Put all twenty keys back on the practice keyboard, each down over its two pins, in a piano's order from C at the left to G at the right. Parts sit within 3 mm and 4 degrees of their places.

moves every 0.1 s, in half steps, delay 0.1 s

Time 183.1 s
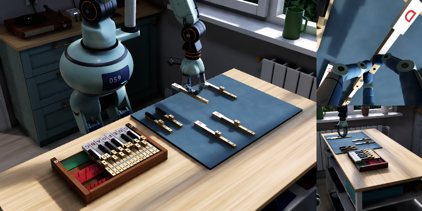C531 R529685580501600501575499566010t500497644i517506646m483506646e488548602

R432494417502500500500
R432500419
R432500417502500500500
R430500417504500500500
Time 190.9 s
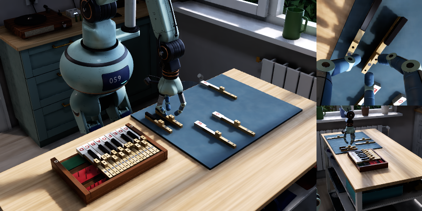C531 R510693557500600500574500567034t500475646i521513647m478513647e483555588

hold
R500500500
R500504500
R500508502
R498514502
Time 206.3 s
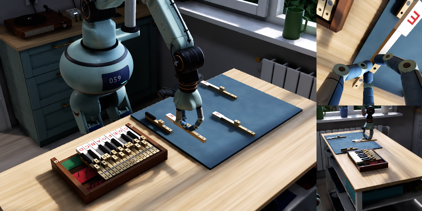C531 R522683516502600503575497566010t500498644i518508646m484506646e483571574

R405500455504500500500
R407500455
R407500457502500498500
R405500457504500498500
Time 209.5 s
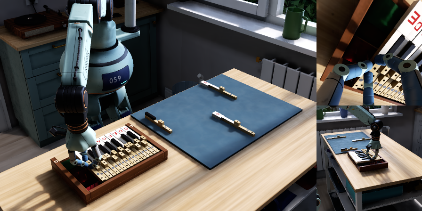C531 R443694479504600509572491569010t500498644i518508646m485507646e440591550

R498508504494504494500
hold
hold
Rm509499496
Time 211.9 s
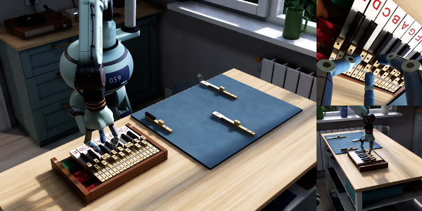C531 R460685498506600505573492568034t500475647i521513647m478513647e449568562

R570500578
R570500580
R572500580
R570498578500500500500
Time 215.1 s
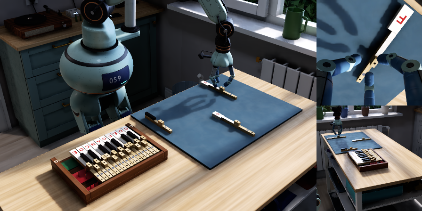C531 R566694616500600500574500567034t500475647i521513647m478513647e511564623

R502504498
R504510498
R504516498
R504520498500502498500t500505500i496497500m505497500
R504522498
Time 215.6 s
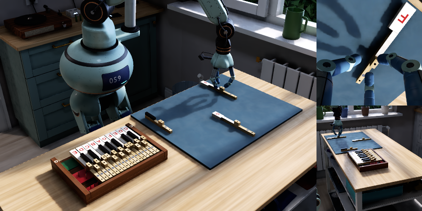C531 R567696616500600500575500567034t500475647i521513647m478513647e513566622

R502522500t500505500i496497500m505497500
R500516500t500505500i496498500m505497500
Rt500505500i499500500m501499500
R500502500t500505500i500501500
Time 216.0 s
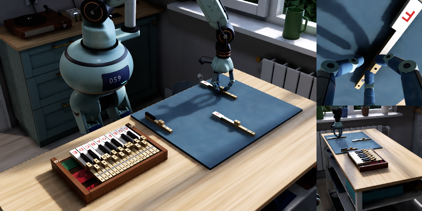C531 R567700616500600500575500566024t500481647i518510647m482510647e514569622

Rt500505500
Rt500505500m501500499
Rt500505500
Rt500505500
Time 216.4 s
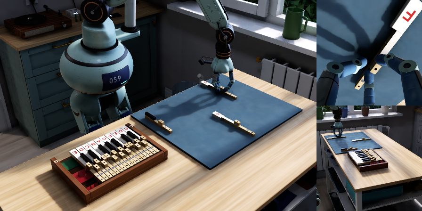C531 R567700616501600500575499566020t500487647i519510647m482509647e514569622

Rt500505500
Rt500506500
Rt500502498i495497498m505498498
Rt500504497i491495496m509496496
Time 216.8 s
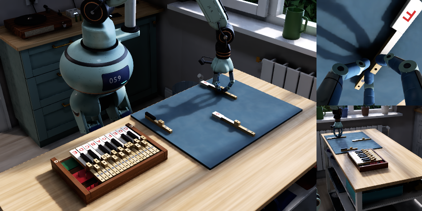C531 R567700616501600500575499566016t500494647i519510647m482509647e514569622

Rt500503497i491495496m509495496
Rt500504498i490496496m509496496
Rt500502499
Rm509498497
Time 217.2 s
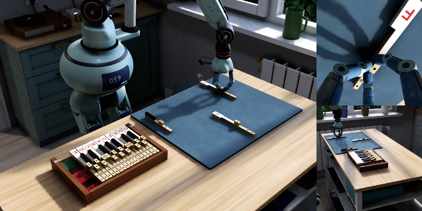C531 R567700616501600500575499566010t500498644i517507646m484506646e514569622

hold
hold
hold
hold
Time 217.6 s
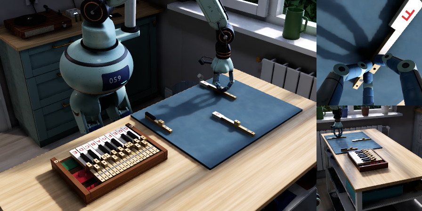C531 R567700616501600500575499566010t500498644i517507646m484506646e514569622

R500498500
R500494500
R500482500
R498464498m510498496
R487442485
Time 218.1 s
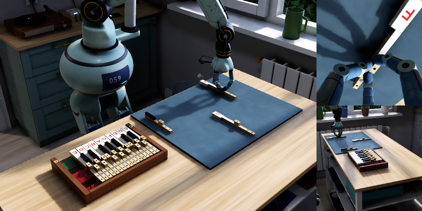C531 R567697616501600500575499566010t500498644i517507646m484506646e513566622

R472428468
R452442446
R435468429502500502500
R428486420
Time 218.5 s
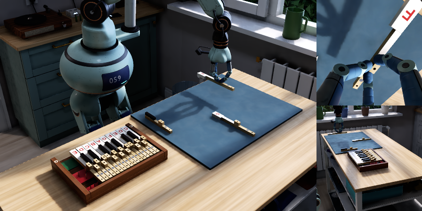C531 R559685607501600500575499566010t500498644i517507646m484506646e503555617

R426494418502498500500
R428498420502498500500
R428500420502500500500
R428500420
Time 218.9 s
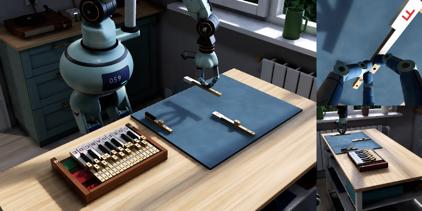C531 R545684591501600502574498567010t500498644i517507646m484506646e496552610

R426500418
R428500420502500500500
R426500418
R428500420
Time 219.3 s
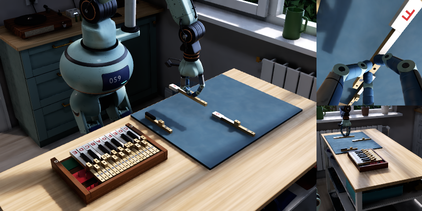C531 R527684572502600504575496567010t500498644i517507646m484506646e485550598

R426500418502500502500
R426500418
R426500418500500500500
R426500418500500500500
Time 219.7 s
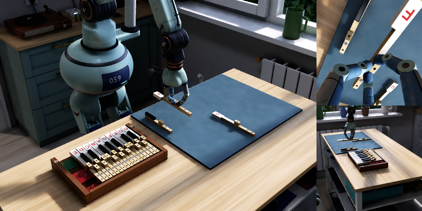C531 R512684556501600505574495567010t500498644i517507646m484506646e479550590

R428500418502500500500
R428500418
R426500418
R428500420500500500500
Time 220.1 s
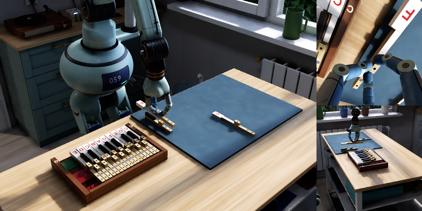C531 R494684536502600507574494567010t500498644i517507646m484506646e468554579

R426500418502500500500
R426500418
R426500418
R428500418500500500500
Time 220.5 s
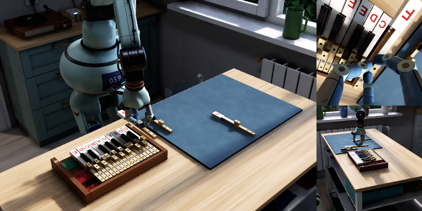C531 R478683518503600508574493567010t500498644i517507646m484506646e459559570

R428502418502500500500
R428502418
R426500418
R426500418500500500500
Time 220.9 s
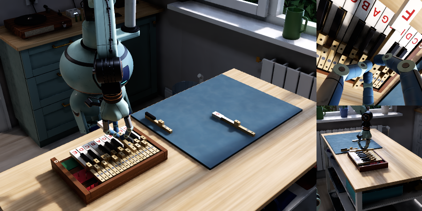C531 R462684500503600509574492567010t500498644i517507646m484506646e450569561

R428502420502500500500
R428506420
R433508425
R454512446500500500500m511499496
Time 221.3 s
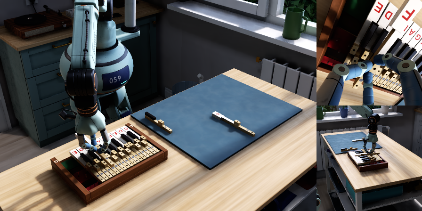C531 R446684483503599511574490566010t500498644i517507646m484506646e441584553

R474516470
R489512487
R496504496m510498496
R498500498
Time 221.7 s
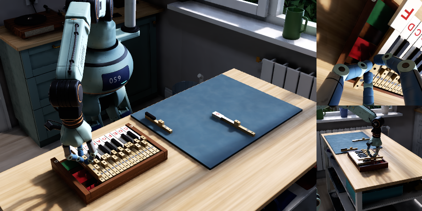C531 R441687477503599511574490567010t500498644i517507646m484507646e439591550

Rt500501500
Rt500501500
Ri490499497
R500502500
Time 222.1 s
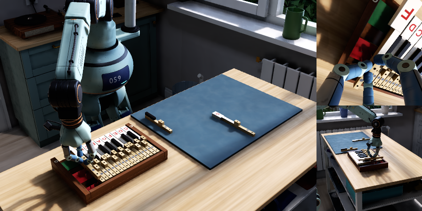C531 R440687477503599511574491566010t500498644i517507646m484507646e439591550

R500506500498502500500
R500510500498504500500i490498496
R500512500
R500514502
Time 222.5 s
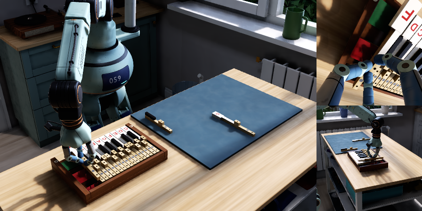C531 R440688477503599510575491565010t500498644i517508647m484507646e439591550

R500514500
R502512500
R500510500
R500508500
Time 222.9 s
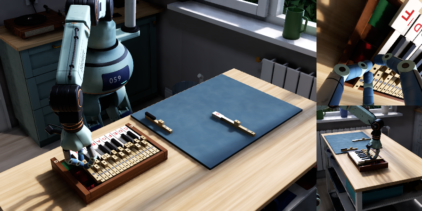C531 R441691477503599510575491565010t500498644i517507646m484507646e439593550

R500506500t500500499
R500508500500498500500
R498512500498496498500
R498514502496498496500
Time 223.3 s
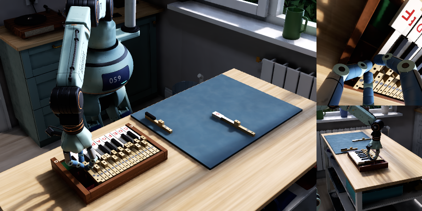C531 R440693477503599510574491566010t500497644i517507646m484507646e439594550

R498512504494502494500t500501499i491497496m509498496
R500508504494504494500
R500504502496504498500t500501500
hold
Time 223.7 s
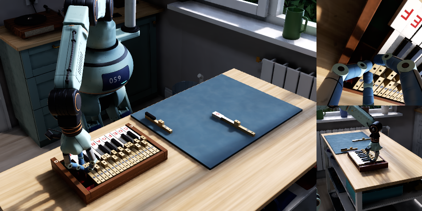C531 R440695478507600507575490566010t500497643i517507646m484506646e438592550

Ri490499497
hold
Ri493499498m506499498
Ri497499499m502499499
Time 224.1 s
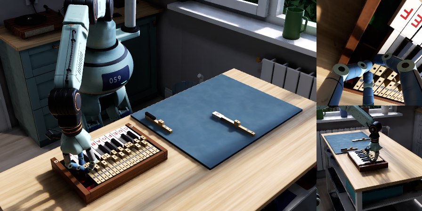C531 R440695478507600506575491565010t500497644i518507646m484506646e438592550

Rt500499500i501500500m499501500
Rt500496500i503501500m497502500
Rt500494500i505503500m496503500
Rt500483502i508507500m492506500
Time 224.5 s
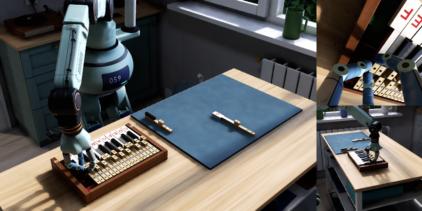C531 R440695478507600506575491565014t500495644i519507647m482507646e438592550

Rt500484502i504505500m495505500
Rt500487502i499502500m500502500
Rt500487503i496499500m503500500
R496500498t500487504i496499500
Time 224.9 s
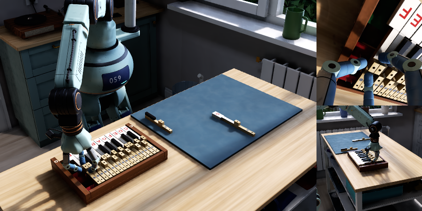C531 R441695478507600506575491565029t500486643i524512647m477512646e438591550

R496496498t500483504i499501500m500501500
R496484498t500483505
R500470502t500482505i501501500
R524462528t500498501
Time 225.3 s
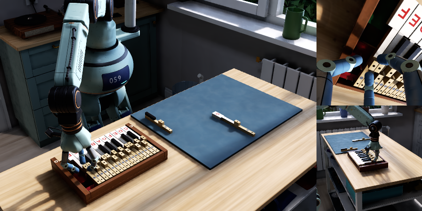C531 R440693478507600506575491565034t500473647i521512647m479512646e438590551

R548460556t500506499
R563472573498498502500t500508498
R566486579498498504500
R570494583
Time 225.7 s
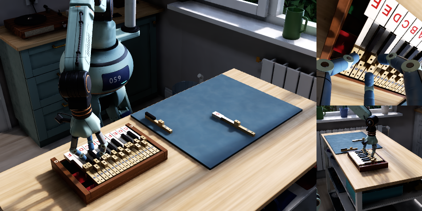C531 R451686490506600504575493566035t500474647i522513647m478512646e445571559

R572498584500500502500
R570500581498498502500
R570500581498498502500
R570498583500500502500
